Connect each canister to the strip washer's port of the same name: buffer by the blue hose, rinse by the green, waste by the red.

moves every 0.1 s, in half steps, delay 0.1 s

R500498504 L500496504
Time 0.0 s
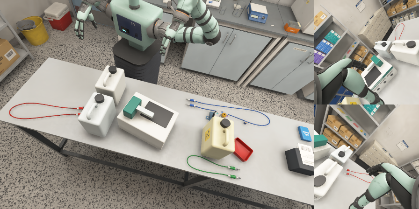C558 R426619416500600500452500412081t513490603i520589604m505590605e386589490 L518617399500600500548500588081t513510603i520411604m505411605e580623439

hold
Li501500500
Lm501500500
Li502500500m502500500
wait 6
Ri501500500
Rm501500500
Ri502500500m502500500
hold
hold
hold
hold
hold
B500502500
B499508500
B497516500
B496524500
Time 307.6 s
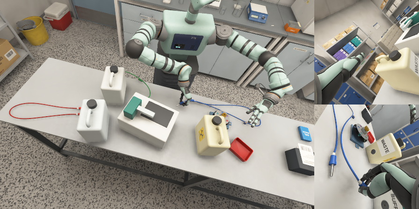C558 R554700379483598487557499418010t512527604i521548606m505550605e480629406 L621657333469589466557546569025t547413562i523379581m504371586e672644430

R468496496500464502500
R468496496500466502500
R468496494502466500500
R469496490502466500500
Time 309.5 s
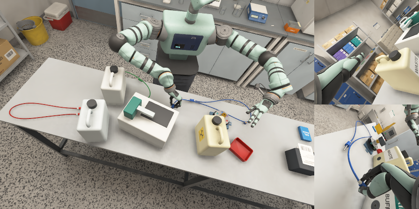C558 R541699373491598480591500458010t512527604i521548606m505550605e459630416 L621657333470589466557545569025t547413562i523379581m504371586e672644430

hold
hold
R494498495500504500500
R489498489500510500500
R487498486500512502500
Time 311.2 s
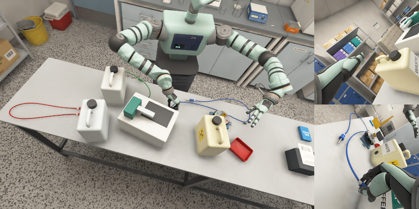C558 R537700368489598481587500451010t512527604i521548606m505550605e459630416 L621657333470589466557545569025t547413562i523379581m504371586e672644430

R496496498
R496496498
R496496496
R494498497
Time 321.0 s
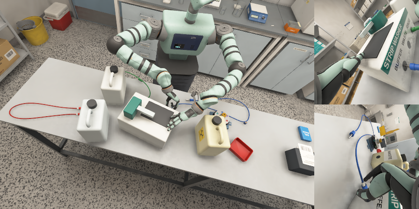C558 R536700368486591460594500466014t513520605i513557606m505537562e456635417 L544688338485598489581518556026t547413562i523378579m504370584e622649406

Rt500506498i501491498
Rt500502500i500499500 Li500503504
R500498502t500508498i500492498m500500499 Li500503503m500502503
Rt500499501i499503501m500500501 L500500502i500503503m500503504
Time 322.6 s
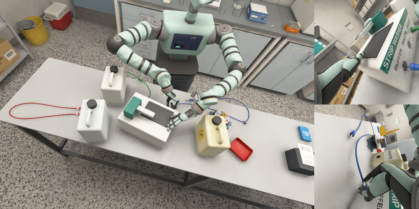C558 R536700368486590460594500466006t513526605i513553606m505537563e455635417 L544689338484598489580520556026t547413562i522377579m503370583e622650406

Rt500506500i500500499 L502508502i500507508
Rt500506500i500501500 Li500508508m500504505
R500498502t500506500 Li500508509
Rt500505498i501494499m500500499 Lm500505506
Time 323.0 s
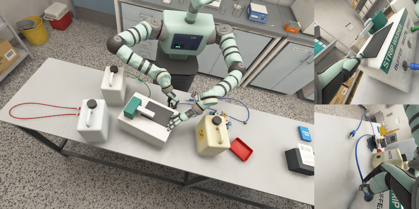C558 R536700368486590460594500466000t513532605i513552605m505537563e456635417 L544689338483598489580520556026t547413562i522378579m504370583e622650406

Rt500511495i502485495m500500497 Li500509509
Rt501513494i503483494
Rt501515494m500500497 Lm500505506
Rm500500497 Li500509509
Lm500505506
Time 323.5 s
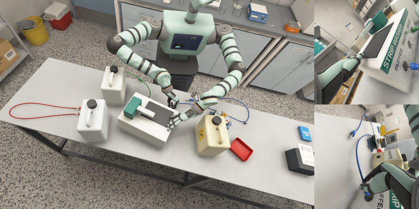C558 R536700368486590460594500466000t514535604i514549605m505537560e455635417 L543688338483598489580520556026t547413562i522378580m503370584e622650406

Rm500500497 Lm501505506
Li500509509m501505507
Li500509510
R500498500500494500500t501516493i502483493m500500498 L502512504i500510510m500505506
R498498498500484500500t501517493m500500498 L502516504
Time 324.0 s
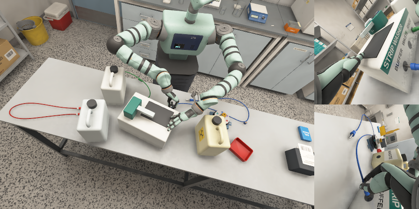C558 R536700368486590460594500467000t514535604i515549605m505537556e455635417 L544688338483598489580521556026t547413562i522378580m504370585e622650406

R496496496500476500500m500500498 L502518502i500511510m500506506
R495496493500476500500t500517492i500482492m500501498 L502520502i501511511m500506506
R495498489500480500500t500519491i500480491 L502520502
R495498487500486500500t500523488i502477488 L502520502
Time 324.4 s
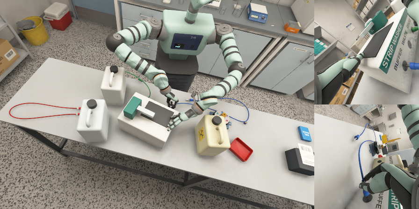C558 R535700367493591458598500483000t516536604i515550605m505537554e455633418 L544689338482598488580522556027t547413562i522378579m504369584e622651406

R493498487500490500500t500525487i503473486 Lm500508508
R492498485500490500500t499527484i503470483e506486499 Lm500509509
R492492485500492500500t499527482i505469480e506488499 Li503512512
R490490483498494500500t499527480i506467478 Lm499508510
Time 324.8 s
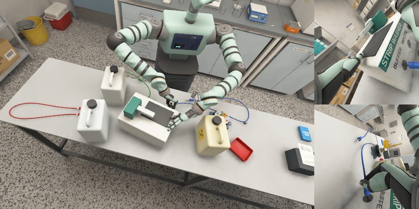C558 R535701366496591459600500492000t520542602i515548605m505538553e456631418 L544690338482598488580522556027t547413562i521379580m505369582e623652406

R490490481498494500500t499527481 Li504513512
R490488479 Lm499510511
R490486479t498523484i506468479 Lm499510511
R490486479 Li505513512
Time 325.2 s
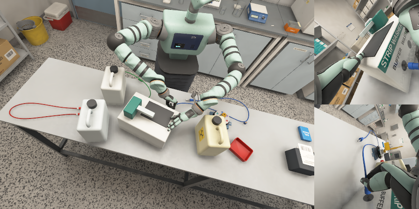C558 R535702365498591459600500496000t521546600i515548604m505538553e456632418 L544689338482598488580521557027t547413562i521379580m504368582e622651406

R488486479 Lm498510511
R486486478 Li505514513m498511511
Lm498511512
R486484482 Lm498512512
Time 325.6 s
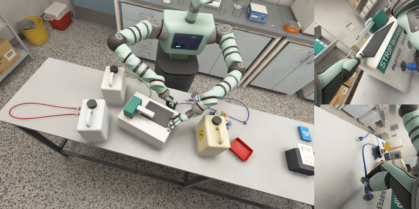C558 R535702364498591459600501496000t522548599i515549605m505538553e456632418 L544689338482598488580521557027t547413562i522379580m504368582e622651406

Lm498514513
Li504515513m498515514
hold
R489486489498506500500t496518487i506467480 Li504515513
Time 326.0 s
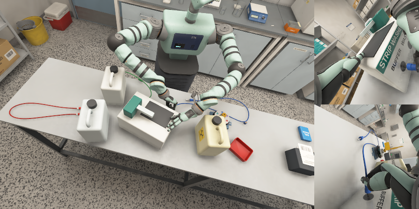C558 R535702364498591459600501496000t522548599i515549605m505538553e456632418 L544689338482598488580521557026t547413562i523379581m504369583e622651406

R494490495498510500500t495517488i505468481 L502514504
R500492502498514498500t496514491i504471484 L502512504
R503494508498518498500t493500499i502484493m500499504e506488499 L502508504m498514514
R505492511500522498500t491482505i499502500m500498505e506488499 L502508504m498515514
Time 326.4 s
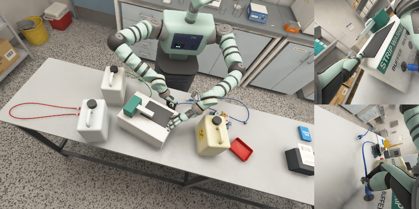C558 R535702365495591458599501490000t522547599i515547604m505538553e457631417 L543689338482598488580521556025t547413562i524380582m504371584e622651406

R507490511500524500500t491477505i498509501m500499505 Li502513511m498515514
R507490511500526500500t490477504i498511501m500500505 Lm497514512
R506492505500526498500t494484502i497509501m500500502 Li501511509m497513511
R504492500500520500500t498494500i499504500m500500502 Li500510509m496512511
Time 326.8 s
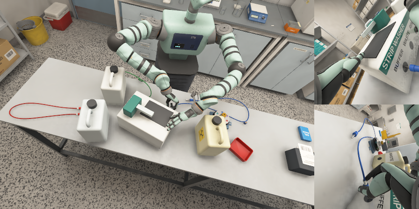C558 R536701367488591460596500471008t513525604i513555605m505536560e457631417 L543688338482598488580521556023t547413562i524383584m505373587e622650406

R502494500500514500500t501500500i499500500m500500502 Li500509508
R504494500500508500500t501502500i500498500
Li499509508m496511510
Lm495511510
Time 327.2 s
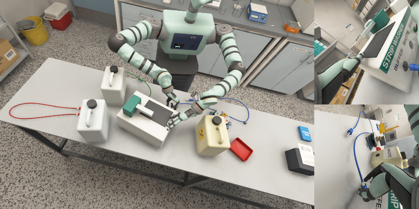C558 R536700367484591461593500462012t512522604i512557605m505536562e458632416 L543688338482598488580521555023t547413562i525382584m505372587e622650406

Li498508507
hold
Li497507507m494510509
R502498498 L508514499i497506506
R504500496
Li496507506
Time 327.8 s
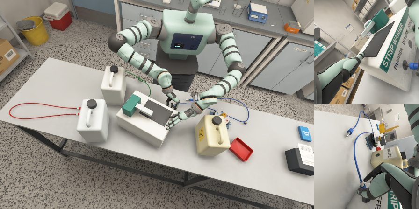C558 R536700367484591461593500463011t513523605i512556605m505536562e458632416 L543688339483598488581521555024t547413562i525381584m505372586e622651406

Lm493510509
Rt500501500 Li495507506
Li495505505
Lm492511510
Li495505504
Li495505504m492511510
Rt500502500 Li496504504
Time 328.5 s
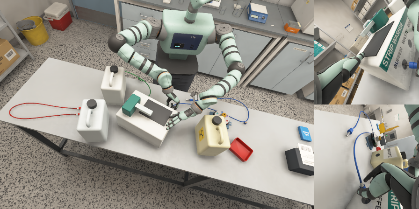C558 R536700366484591461593500463012t513522605i512556605m505536562e458632416 L543688339483598488581521554024t547413562i523381583m505371585e622651406

Lm492511510
R502498500504502498500t500503499 L508512499
R498498502513502495500i500499500 L504510500
R496498504517502494500 L504510500
R495498506515504494500t500502500 Li498504504m493512511
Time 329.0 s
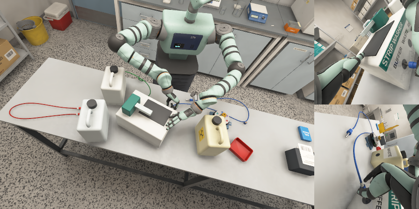C558 R536700367485593465592500462010t513523604i512556605m505536562e458631416 L542688339483598488581520554025t547413562i521381582m503371585e622651406

R498498504511504495500
Rt500500501 Li498503504
Rt500499500
Rt500501500i500498500 Li499503503
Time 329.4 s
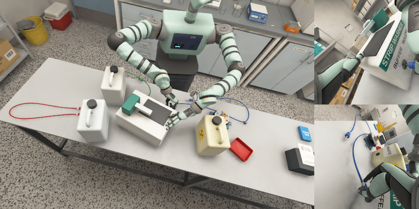C558 R535700368488595473592500460008t513525605i512555605m505536562e458630417 L542688339483598488581520554025t547413562i521380582m503371585e622650406

Rt500506500i501495500 Li498505505
Rt500505500i501495500 Li498505505m494512512
Rt500505500i501494500 Li498503503
Rt500500499i500495500 Lm494513512
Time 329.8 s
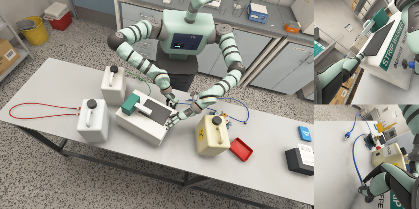C558 R535700368488595473592500460004t513527605i513552606m505536562e458630417 L542688339483598488581520554025t547413562i522380582m503371585e622650406

Ri500494500 Li498502502m494511510
Rt501511497i501491497
Rt503525491i504481491m500500498 Lm494512511
Rt503532486i505476486m500500497 Li499503502m495513512
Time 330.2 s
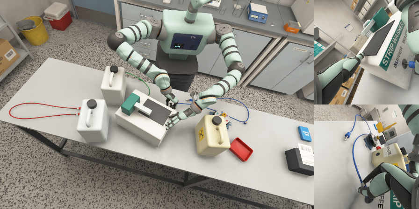C558 R535700368488595473592500460003t513526605i513547606m505536562e458630417 L542689339483598488581520554025t547413562i522380582m503370585e622650406

Rt503532484i506474484
Rt502530484i506473483m500500497 Lm495514512
Li499502502
Rm500500497 Li499501502m494514513
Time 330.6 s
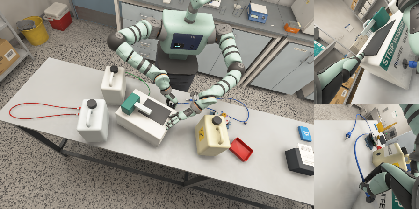C558 R534701368488596473592500460000t516535603i514543603m505536559e458630417 L542689339483598488581520555025t547413562i522380581m504370585e622650406

hold
Lm493514513
Rm500500498 Li498503504m497511509
Lm497510509
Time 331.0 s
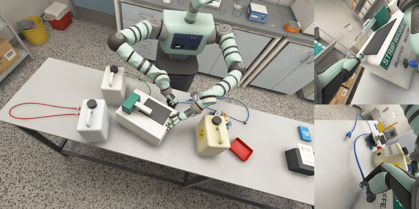C558 R535702368488596473592500460000t517537602i515542603m505536556e458630417 L543689339484598488581520555024t547413562i523379581m502372587e622650406

R500498500500500500500
R500498500m500501498
Li498502502
Rt498520488 Lm497509508
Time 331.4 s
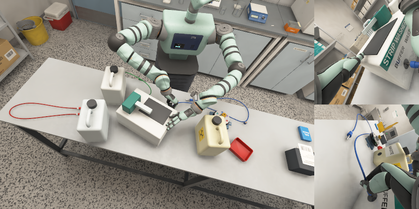C558 R535702368488596473592501460000t519541601i515541603m505537554e458631417 L543689339483598488581520555024t547413562i523379582m503373587e622650406

Rt498520488 Lm497508508
R500498500
Lm496508507
Ri505477486
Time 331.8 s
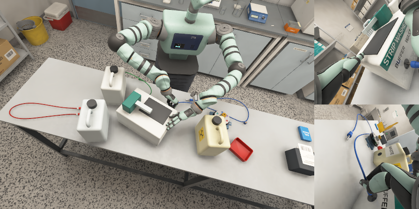C558 R535703368488595473592501460000t521542600i515541603m505538553e458631417 L543689339483598488581520555025t547413562i523379581m504372587e622650406

Li497503503
R500498500 Lm495507507
hold
hold
Lm502496496
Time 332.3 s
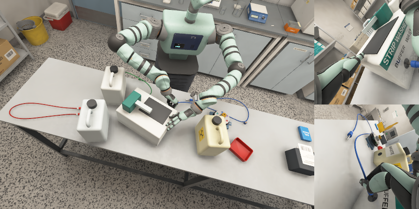C558 R535703368488596473592501460000t522542600i515540603m505538553e458631417 L543689339484598489581520555023t547413562i523378579m501377592e622650406

R500494500t497518489i505479486 L502500502m504494494
R500486498500502500500t495509495i503488493m500500502 L498488504i496504505m504494493
R498478498500504500500t492493502i500504500m500500504 L496478504m502496496
R498478498498504498500t490482504i498514503m500499505 L498482504i497504505
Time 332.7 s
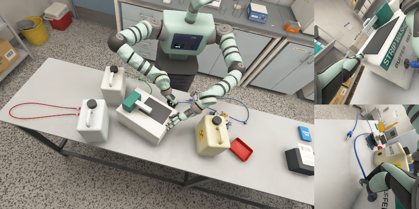C558 R535703368487596474592501460000t522542600i515540603m505537553e458631417 L543689339485598490581518556024t547413562i522379580m503373588e621650406

Rt490481504i498515502 L499490506i500501502
R498484500i498513502m500500502 Li502499499
R498492504i499507500m500500502 Li503498497
R499496506t500498500i500501500 Li502500499
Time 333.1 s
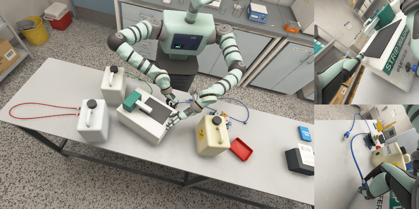C558 R535700368488596473591500458010t513524604i513556605m506537558e457630417 L542686339486598490581517556025t547413562i521381583m504371585e621648406

Ri500498500m500500502 Li501501500
Rt500501500i500497500m500500502 Li500498497
R502498504i500497500 L502496504i500497496
Rm500500502 Li500496495
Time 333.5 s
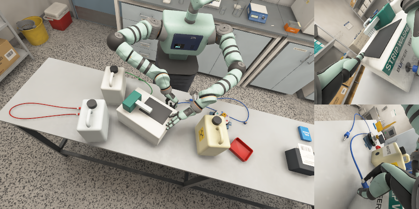C558 R535700368488596473591500458012t513522604i513558606m506537560e457629418 L542687339486599490581517556023t547413562i522383586m504371585e621648406

Ri500497499
hold
hold
Li500501500
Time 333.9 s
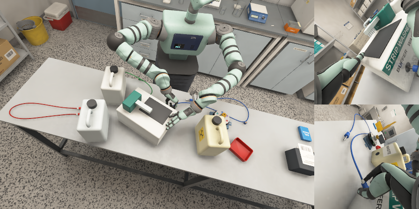C558 R535700368488596473591500458011t513523604i512556605m506537562e457630418 L542687339486599490581517556024t547413562i522381584m504371585e621648406

hold
R501496506 Li501498497
R499494508 Li501496495
Li501496494
